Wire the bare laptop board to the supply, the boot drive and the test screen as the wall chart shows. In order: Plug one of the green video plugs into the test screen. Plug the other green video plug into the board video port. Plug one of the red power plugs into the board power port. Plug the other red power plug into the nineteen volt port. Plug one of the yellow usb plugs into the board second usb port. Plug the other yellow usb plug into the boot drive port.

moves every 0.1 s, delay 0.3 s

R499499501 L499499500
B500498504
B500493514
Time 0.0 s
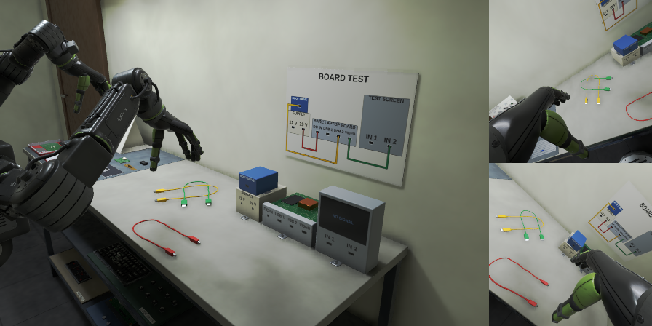C518 R456565459500600500564500577096t515488623i521606624m504606625r487607622l472604602e426553374 L389540510500600500436500423096t515512623i521394624m504394625r487393622l472396602e315512538

B499487529
B499481542
B500476553
B500471562
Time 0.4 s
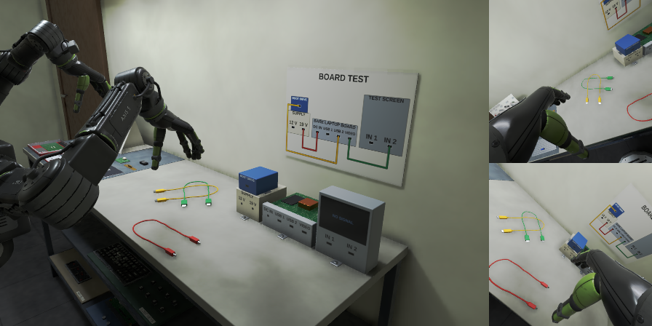C518 R456565462500600500561500579096t515488623i521606624m504606625r487607622l472604602e429553375 L388540511500600500439500421096t515512623i521394624m504394625r487393622l472396602e315512537

B500468569
B500467573
B500467573
B500468570
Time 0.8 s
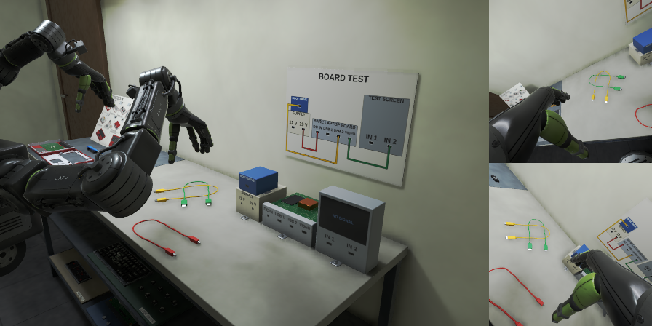C518 R462565477500600500547500588096t515488623i521606624m504606625r487607622l472604602e447553387 L387540514500600500453500412096t515512623i521394624m504394625r487393622l472396602e310512529

B500470565
L498500501 B500475556
B500480545
B499485533
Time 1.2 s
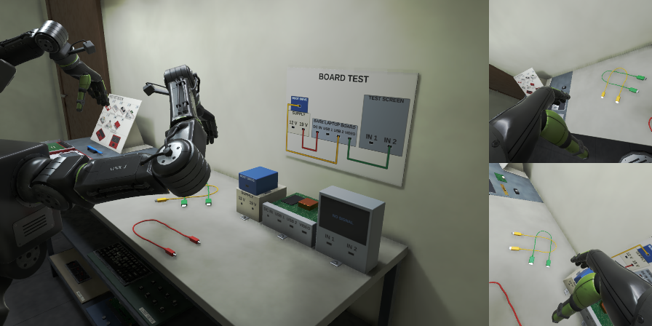C518 R465565499500600500527500596096t515488623i521606624m504606625r487607622l472604602e470553407 L383540519500600500473500404096t515512623i521394624m504394625r487393622l472396602e305512517

B499491519
R498498499
hold
hold
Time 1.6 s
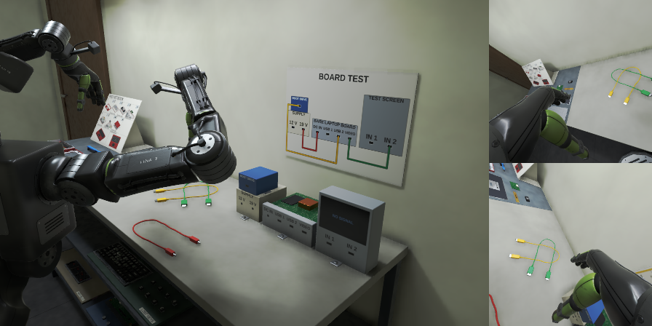C518 R464566512500600500515500599096t515488623i521606624m504606625r487607622l472604602e482552423 L381540521500600500485500401096t515512623i521394624m504394625r487393622l472396602e303512508

hold
hold
hold
hold
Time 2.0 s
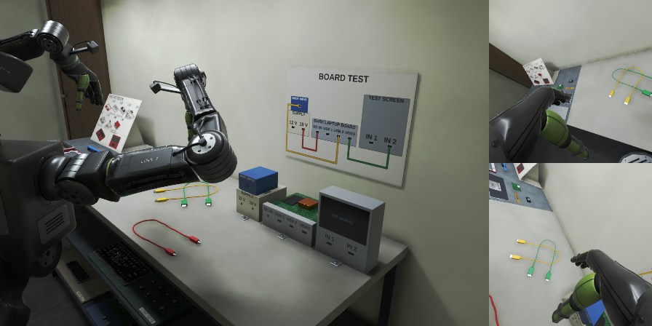C518 R464565512500600500514500599096t515488623i521606624m504606625r487607622l472604602e483552425 L380540521500600500486500401096t515512623i521394624m504394625r487393622l472396602e303512507

hold
hold
hold
Ri501500500m501500500r500484501l500495502
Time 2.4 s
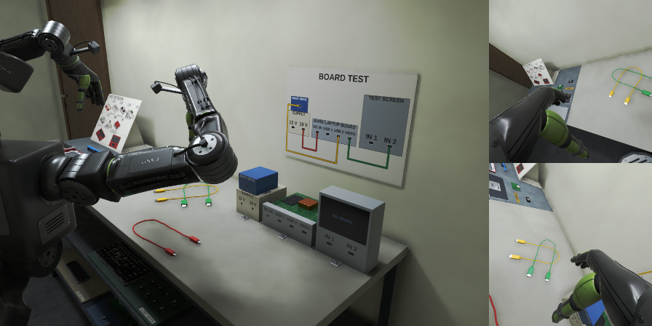C518 R464566512500600500514500599096t515488623i521606624m504606625r487607622l472604602e483553425 L381540521500600500486500401096t515512623i521394624m504394625r487393622l472396602e303512507

Ri502500500r500456492l502471507
Rm502500500r502438465l506442491
Ri502500500r503452448l507441463
Rr502478457l505467455
Rl501493466
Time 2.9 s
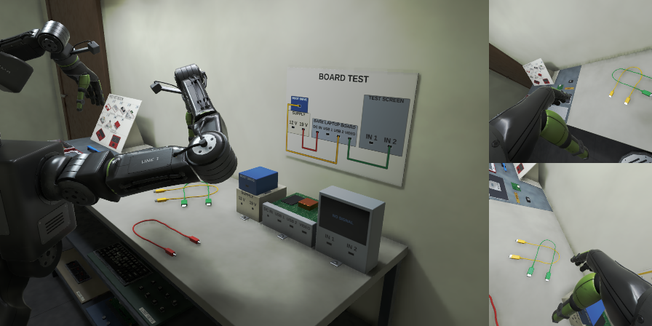C518 R464566512500600500514500599096t515488623i522605624m505606625r487587622l472595606e483553425 L381540521500600500486500401096t515512623i521394624m504394625r487393622l472396602e303512507

R499499500r500500495l500500489
Rt500503501i500496501m500496500r500501496l500500495
R499503502500496500500t500512501i500485501m500488500
R500507504500491501500m500488500
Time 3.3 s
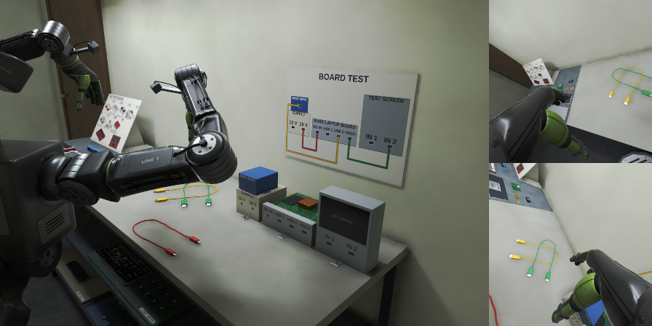C518 R464565512500600500514500599096t515488623i524605624m506606625r490540570l478539565e483553425 L381540521500600500486500401096t515512623i521394624m504394625r487393622l472396602e303512507

R501512506500485501500t500513500i500489500m500488500r500500499
R502517508500480501500t500511500i500489500m500488500
R502521510500476501500t500513500i500488500m500488500
R502524512500473502500t500514500i500489500m500488500
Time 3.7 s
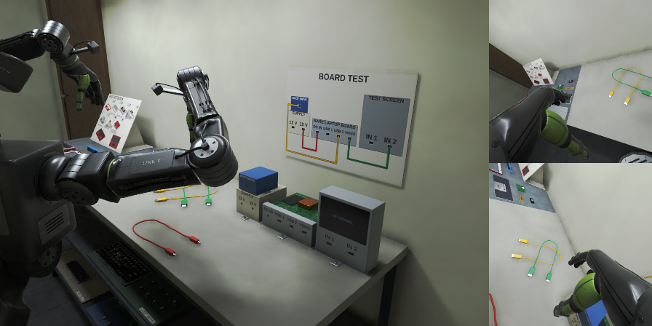C518 R464567513499600500508500600081t515498625i524592626m506596625r490541566l478539560e484556426 L381540521500600500486500401096t515512623i521394624m504394625r487393622l472396602e303512507

R502526512499472502500t500511500i500489500m500488500
R503526511499471501500t500510500i500495500m500489500
R504525511500470501500t500502500i500495500m500495500
R504526512500470502500t500502500m500497500
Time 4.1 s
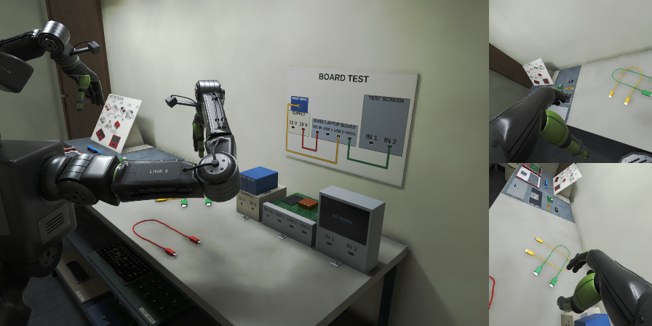C518 R466577517497600499473500596053t515512624i524579626m506582625r490540566l478539560e486566431 L381540521500600500486500401096t515512623i521394624m504394625r487393622l472396602e303512507

R505526512499471502500
R504526512499471501500t501512498i499493499m500493498r500500498l501500498
R503526511499471501500t500503500i500498500m500498500r501500500l501500500
R503526511499471501500i500501500m500501500r500500501
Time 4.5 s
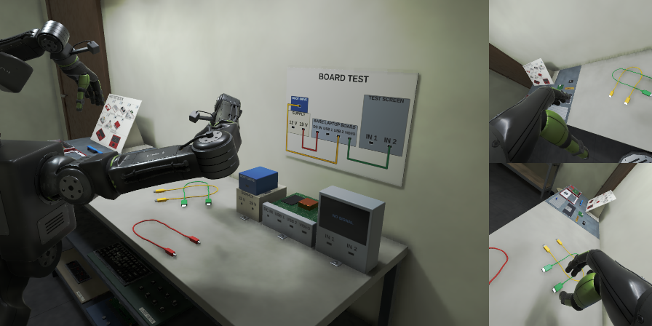C518 R467588522496600496434500575038t515519624i524572626m506573625r490540566l478539560e484552434 L381540521500600500486500401096t515512623i521394624m504394625r487393622l472396602e303512507

R503526511499471501500r500500501l500500501
R503525511499471501500
R503523510499474500500t500499500
R502519508499478500500
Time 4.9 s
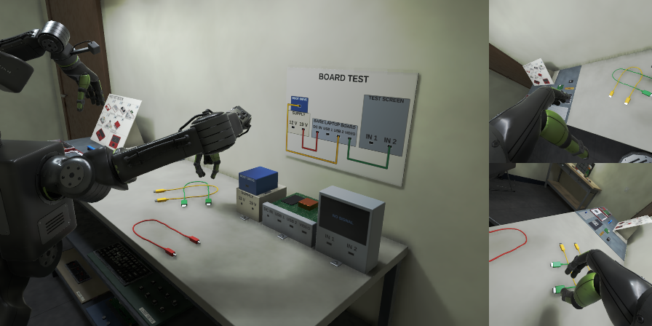C518 R469600527497600492408500540030t515524624i524569625m506569625r490540566l479539559e481545452 L381540521500600500486500401096t515512623i521394624m504394625r487393622l472396602e303512507

R501514505499483500500
R500510503499487499500
R500505502500493499500
hold
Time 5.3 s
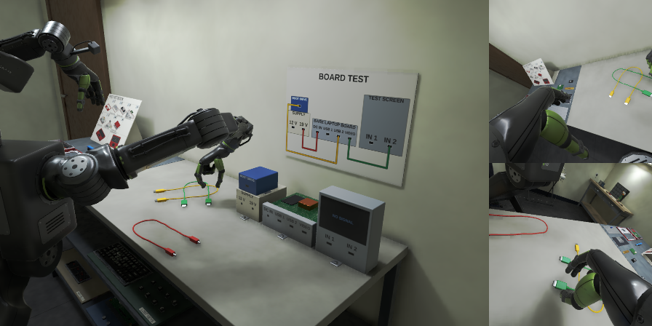C518 R471611532499599489400499502034t515523624i524571626m506571625r490540566l479539560e476548471 L381540521500600500486500401096t515512623i521394624m504394625r487393622l472396602e303512507

hold
hold
hold
R499498499
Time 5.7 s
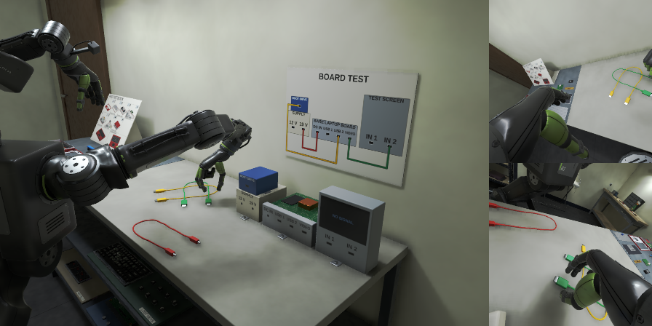C518 R471614534501599488401500490034t515523624i524571626m506571625r490540566l479539560e473550477 L381540521500600500486500401096t515512623i521394624m504394625r487393622l472396602e303512507

R498497498
hold
hold
hold
R497503500500499500500
